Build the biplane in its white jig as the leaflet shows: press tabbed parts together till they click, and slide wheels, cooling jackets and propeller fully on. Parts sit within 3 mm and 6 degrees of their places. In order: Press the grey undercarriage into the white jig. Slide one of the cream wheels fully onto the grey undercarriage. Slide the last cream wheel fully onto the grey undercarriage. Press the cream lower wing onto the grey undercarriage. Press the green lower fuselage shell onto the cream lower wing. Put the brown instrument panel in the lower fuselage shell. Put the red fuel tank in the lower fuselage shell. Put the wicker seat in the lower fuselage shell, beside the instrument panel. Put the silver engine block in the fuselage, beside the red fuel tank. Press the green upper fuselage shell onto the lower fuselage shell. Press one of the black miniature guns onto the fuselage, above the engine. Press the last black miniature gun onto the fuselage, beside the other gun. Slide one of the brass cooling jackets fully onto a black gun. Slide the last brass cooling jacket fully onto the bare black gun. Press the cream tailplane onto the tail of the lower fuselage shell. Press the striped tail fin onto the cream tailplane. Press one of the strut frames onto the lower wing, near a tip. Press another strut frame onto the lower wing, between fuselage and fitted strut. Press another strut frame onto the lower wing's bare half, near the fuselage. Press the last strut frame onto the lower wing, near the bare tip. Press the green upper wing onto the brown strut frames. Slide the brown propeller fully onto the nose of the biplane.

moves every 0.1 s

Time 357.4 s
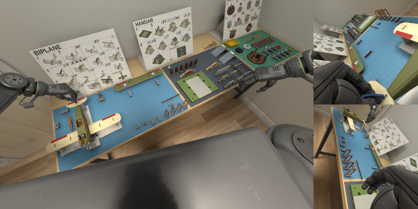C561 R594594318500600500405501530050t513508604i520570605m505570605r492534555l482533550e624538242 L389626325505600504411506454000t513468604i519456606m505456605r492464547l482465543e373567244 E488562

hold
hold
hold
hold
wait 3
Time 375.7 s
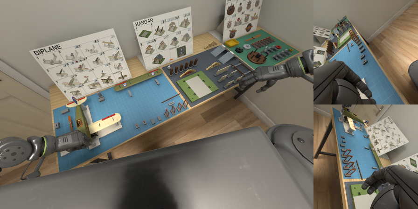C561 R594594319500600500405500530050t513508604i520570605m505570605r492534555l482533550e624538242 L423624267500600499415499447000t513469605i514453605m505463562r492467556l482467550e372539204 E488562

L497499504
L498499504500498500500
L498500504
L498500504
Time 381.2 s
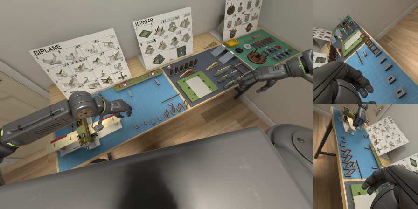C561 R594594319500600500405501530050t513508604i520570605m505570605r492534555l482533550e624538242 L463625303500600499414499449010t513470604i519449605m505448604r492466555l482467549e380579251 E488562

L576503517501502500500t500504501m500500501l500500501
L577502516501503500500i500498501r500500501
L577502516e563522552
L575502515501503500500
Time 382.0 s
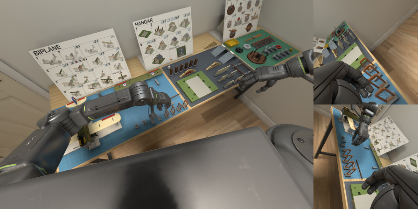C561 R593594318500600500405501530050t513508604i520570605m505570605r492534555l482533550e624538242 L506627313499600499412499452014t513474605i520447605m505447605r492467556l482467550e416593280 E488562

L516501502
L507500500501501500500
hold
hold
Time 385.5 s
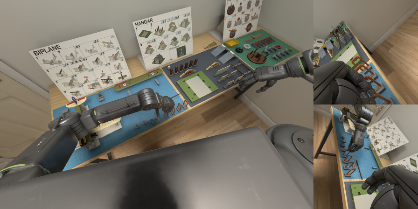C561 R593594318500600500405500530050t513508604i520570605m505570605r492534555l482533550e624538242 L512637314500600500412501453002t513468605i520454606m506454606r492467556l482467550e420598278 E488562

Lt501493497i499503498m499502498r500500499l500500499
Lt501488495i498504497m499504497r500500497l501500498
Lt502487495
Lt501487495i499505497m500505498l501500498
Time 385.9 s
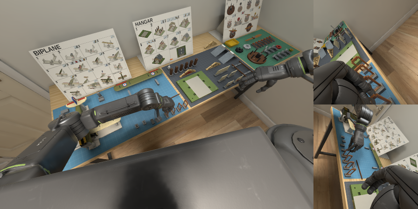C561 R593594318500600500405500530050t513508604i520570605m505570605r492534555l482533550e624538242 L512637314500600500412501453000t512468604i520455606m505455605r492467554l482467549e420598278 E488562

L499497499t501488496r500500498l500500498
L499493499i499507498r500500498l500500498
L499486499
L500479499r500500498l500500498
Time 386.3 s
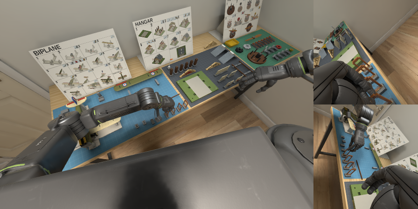C561 R593594318500600500405500530050t513508604i520570605m505570605r492534555l482533550e624538242 L512635314500600501412501453000t512467604i520455606m505454605r492467551l482467546e420597279 E488562

L500475499
L500476499
L499482499r500499498l500499498
hold
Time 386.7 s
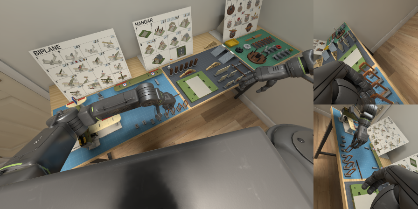C561 R593594318500600500405500530050t513508604i520570605m505570605r492534555l482533550e624538242 L512628314500600501412501453000t512467604i520455606m505454605r492467550l482467545e420595281 E488562

hold
hold
Lr499499499l500499499
hold
L498499499
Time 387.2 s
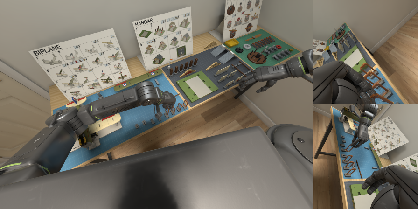C561 R593594318500600500405500530050t513508604i520570605m505570605r492534555l482533550e624538242 L512627314500600500412501453000t512467604i520455606m505454605r491465547l482465543e420594281 E488562

L494497499
L487494498t502488496r500499499
L474489496
L460485494
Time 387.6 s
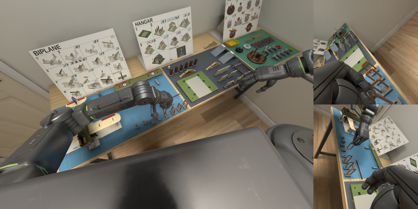C561 R593594318500600500405500530050t513508604i520570605m505570605r492534555l482533550e624538242 L507625314500600501412501453000t513467604i520455606m506454605r491464547l482465543e416594280 E488562

L445480492501499500500
L434476491
L427473490e437471469
L424472489
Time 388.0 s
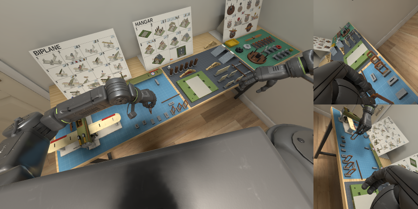C561 R593594318500600500405500530050t513508604i520570605m505570605r492534555l482533550e624538242 L486617311501600502412502452000t513467604i520455606m506454605r491464547l482465543e400588273 E488562

L423472489500500500500
L423472489
L423471489501499500500
L424471489
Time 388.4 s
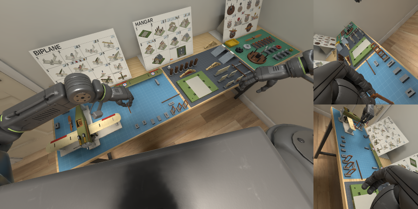C561 R594594318500600500405500530050t513508604i520570605m505570605r492534555l482533550e624538242 L462608308501600503413502451000t513467604i520455606m506454605r491464547l482465543e381576258 E488562

L424471489
L423472489
L423472489500500500500
L424475487501499500500
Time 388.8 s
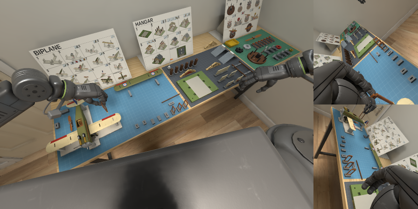C561 R594594319500600500405500530050t513508604i520570605m505570605r492534555l482533550e624538242 L438599305501600504413503451000t513467604i520455606m506454605r491464547l482465543e371563238 E488562

L427485480
L430498472
L433511463
L435519458501499500500
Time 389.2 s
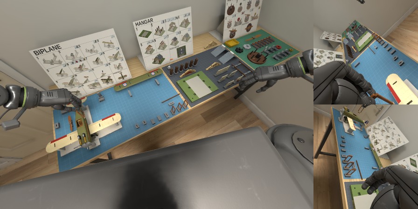C561 R594594319500600500405500530050t513508604i520570605m505570605r492534555l482533550e624538242 L416599296502600505413504451000t513467604i520455606m506454605r491464547l482465543e369549218 E488562

L436523455e511461448
L436525454501499500500e513467457
L437525454
L438526454501499500500
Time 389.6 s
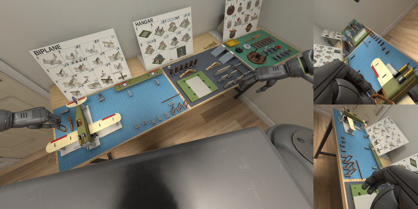C561 R594594319500600500405500530050t513508604i520570605m505570605r492534555l482533550e624538242 L396607282502600506414505450000t513467604i520455606m506454605r491464547l482465543e373537203 E488562

L442526457
L448526461
L464525472
L479524483
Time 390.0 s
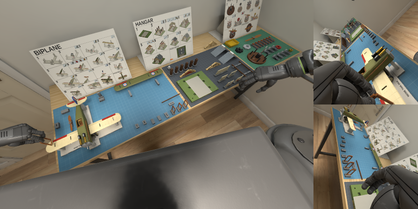C561 R594594319500600500405500530050t513508604i520570605m505570605r492534555l482533550e624538243 L381614272502600507414506449000t513467604i520455606m506454605r491464547l482465543e375535198 E488562

L491517492
hold
hold
Lt503489496i498507497
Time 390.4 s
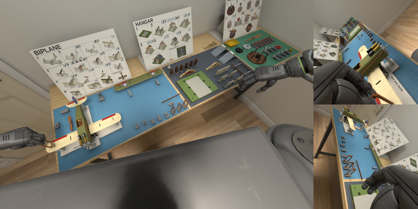C561 R594594319500600500405501530050t513508604i520570605m505570605r492534555l482533550e624538242 L379619270502600507414505449000t513467604i520455606m506454605r491464547l482465543e374536199 E488562

hold
hold
hold
L500500500
L501500501
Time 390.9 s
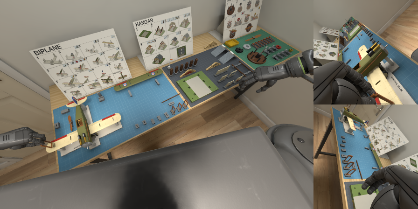C561 R594594319500600500405501530050t513508604i520570605m505570605r492534555l482533550e624538242 L379619270502600507414505449000t513467605i520455606m505454605r491464547l482465543e374536199 E488562

hold
hold
hold
hold
L500502499502501499500t501489496
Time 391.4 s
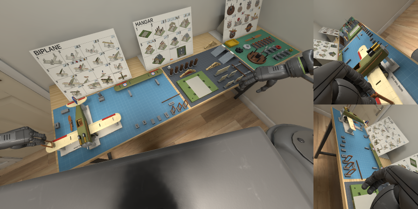C561 R594594319500600500405501530050t513508604i520570605m505570605r492534555l482533550e624538242 L379619270502600507414505449000t513467605i520455606m505454605r491464547l482465543e374536199 E488562

L500503499503502499500
L500503499
hold
L500502499
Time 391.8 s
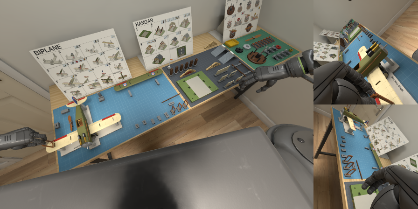C561 R594594319500600500405501530050t513508604i520570605m505570605r492534555l482533550e624538242 L379620270503600509413507451000t513467604i520455605m505454605r491464547l482465543e374536199 E488562

L500503499
L500504499
L500504499
hold
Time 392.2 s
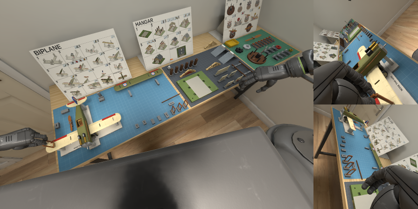C561 R594594319500600500405501530050t513508604i520570605m505570605r492534555l482533550e624538242 L379621270503600509413507451000t513467604i520455605m505454605r491464547l482465543e374537199 E488562

hold
hold
L501500500
hold
hold
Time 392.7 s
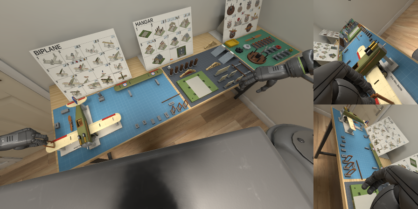C561 R594594319500600500405501530050t513508604i520570605m505570605r492534555l482533550e624538242 L379621270503600509413507451000t513467604i520455605m505454605r491464547l482465543e374537200 E488562

Lt503478491i497512495m499510495r500500501l500500501
Lt505466481i495518491m498516491
Lt507460474i494522488m498519488
Lt507461473m498520487
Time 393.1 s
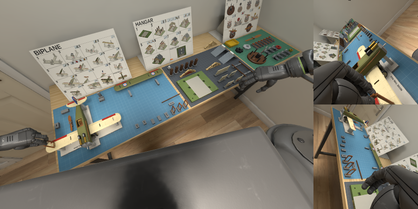C561 R594594319500600500405501530050t513508604i520570605m505570605r492534555l482533550e624538242 L379621270503600509413507451000t513465604i521456606m506455605r491464548l481465543e374537200 E488562

L500500499
L500501500500499500500m498520487r500499499l501500499
L500502500t507462474i493522487
L500503500
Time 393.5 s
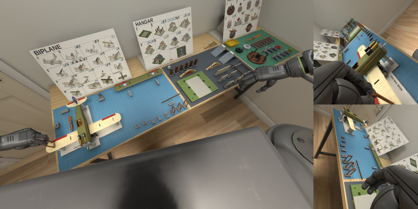C561 R594594319500600500405501530050t513508604i520570605m505570605r492534555l482533550e624538242 L379622270503600509413507451000t512465604i521456606m505455605r491464547l482465543e374537200 E488562

L500503499
L500504499
L500505499
L499507499
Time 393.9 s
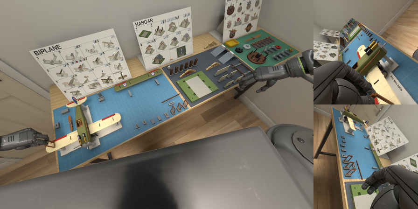C561 R594594319500600500405500530050t513508604i520570605m505570605r492534555l482533550e624538243 L379622270503600509414507450000t512465604i521456605m505455605r492464547l482465542e373537200 E488562

L499508499
L499509500
hold
L499508500
Lt507462473i494521488
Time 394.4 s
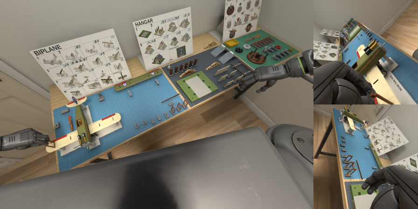C561 R594594319500600500405500530050t513508604i520570605m505570605r492534555l482533550e624538243 L379623270503600509414507450000t512465604i520456605m505455605r492464547l482465542e373538201 E488562

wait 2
L499505500
L499503500
L499502500
L499500500
L499498500
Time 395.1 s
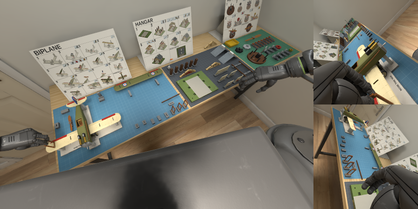C561 R594594319500600500405500530050t513508604i520570605m505570605r492534555l482533550e624538243 L379622270503600509414507450000t512465604i520456605m505455605r492464547l482465542e374537200 E488562

L499497500
hold
hold
hold
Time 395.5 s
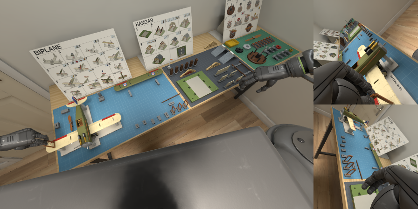C561 R594593319500600500405501530050t513508604i520570605m505570605r492534555l482533550e624538242 L379622270503600509414507450000t512465604i520456605m505455605r492464547l482465542e374537200 E488562

L501499500t503478490i497511495m499511494
L501500500t499500500i500501500m500501500
Lt500501500i500499500m500499500
L500499500t500501500i501498500m500498500
L500493500t500500499m500498499
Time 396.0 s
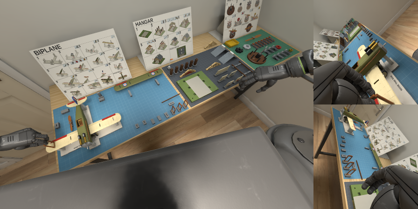C561 R594593319500600500405501530050t513508604i520570605m505570605r492534555l482533550e624538242 L379622270503600509413507450003t512469605i520454606m505453605r492464547l482465542e374537200 E488562

L502486500t500501499i500497500m500497500
L509479502t501506499i500494500m500494500r500501503l500501503
L520476506t501506500m500495500
L539483513499500501500t501504501m500497500r500502506l500502505
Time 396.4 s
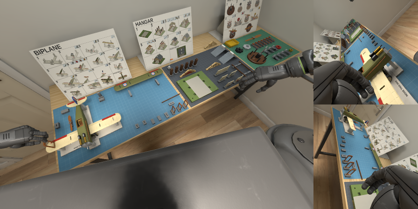C561 R594593319500600500405501530050t513508604i520570605m505570605r492534555l482533550e624538243 L383615271502600509413507450013t512474604i520449605m505448605r492465550l482466545e375535198 E488562

L558494520r500500503l500501502
L571502524498501500500r500499503l500500501
L577506526r500500502l500500501
L578506526499501500500l500500502
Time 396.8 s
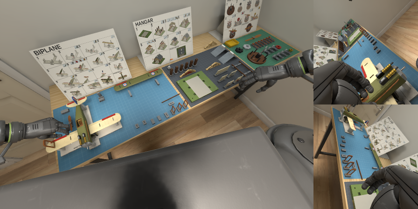C561 R594594319500600500405501530050t513508604i520570605m505570605r492534555l482533550e624538242 L401616278501600506413504451014t513474605i520448606m505447605r492465553l482467547e373536202 E488562

L579506526
L580506527r500501501
L580506527500500499500l501500501
L580506528500500499500
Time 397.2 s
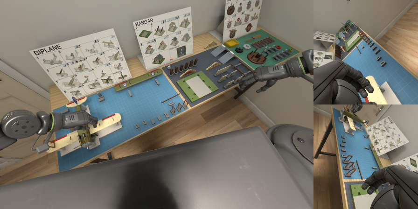C561 R594594319500600500405501530050t513508604i520570605m505570605r492534555l482533550e624538242 L430618287501600505412503452014t513474605i520448606m505447605r492466555l482467549e369549215 E488562

L579506527r500500501
L579506528500500500500l500500501
L579507527e528566574
L580507527500500501500
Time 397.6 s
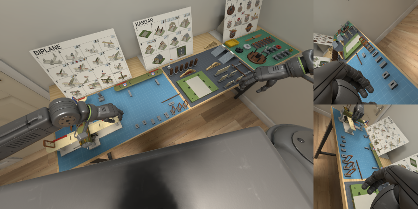C561 R594593319501600500405501530050t513508604i520570605m505570605r492534555l482533550e624538242 L455621296501600504412503452014t513474605i520448606m505447605r492466556l482467550e373571237 E488562

L580506527500500501500
L580506527499500501500
L579507526
L579507526
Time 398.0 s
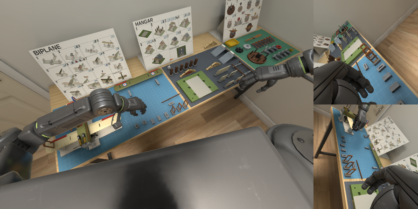C561 R594593319500600500405501530050t513508604i520570605m505570605r492534555l482533550e624538242 L480623305500600502412501452014t513474605i520448606m505447605r492466556l482467550e389588260 E488562

L579507525500501500500
L579507525499501500500
L578507525
L571506523500501501500
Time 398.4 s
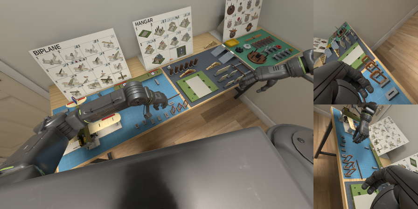C561 R594593318500600500405501530050t513508604i520570605m505570605r492534555l482533550e624538242 L505625314500600500412500452014t513474605i520448606m505447605r492466556l482467550e412595276 E488562

L562505519500501501500
L547504514
L532503509
L517502505
